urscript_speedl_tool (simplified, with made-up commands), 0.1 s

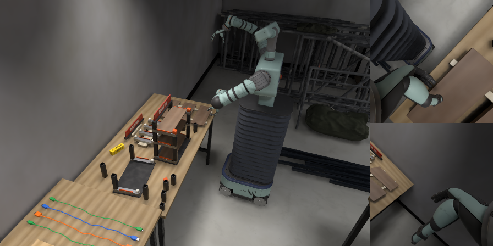R 286 787 2256, 0 100 -1, -93 0 36, 81, tips 13 -10 103, 18 89 104, 3 90 105. L 222 1266 1903, -75 60 27, -56 -80 21, 29, tips 13 -19 105, 18 -60 106, 3 -60 106. Base. Camera 1336, 1 59 81, 100 -1 0

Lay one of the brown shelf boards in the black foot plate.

right: speedl(in_tool([0.000, 0.000, 0.000, 0.00, 0.00, 0.00]), a=5)
right: rq_move(0)
right: set_thumb([0.000, 0.000, 0.000])
right: set_index([0.000, 0.000, 0.000])
right: set_middle([0.000, 0.000, 0.000])
left: speedl(in_tool([-0.006, -0.037, 0.021, 0.00, 0.00, 0.00]), a=5)
left: rq_move(163)
left: set_thumb([0.000, 0.000, 0.000])
left: set_index([0.000, 0.000, 0.000])
left: set_middle([0.000, 0.000, 0.000])
set_base([0.000, 0.000, 0.00])
